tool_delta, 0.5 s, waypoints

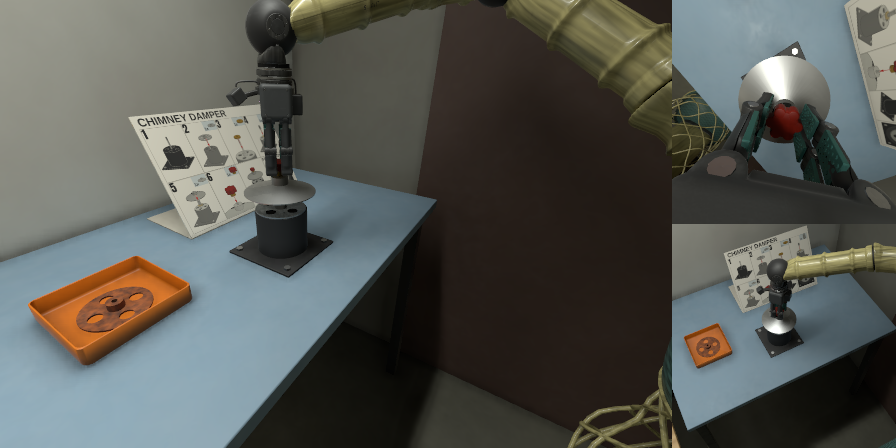R -111 174 614, 0 100 0, -22 0 98, 38. Camera 375, 1 45 89, 100 -3 0

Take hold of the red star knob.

R499500500500500626489
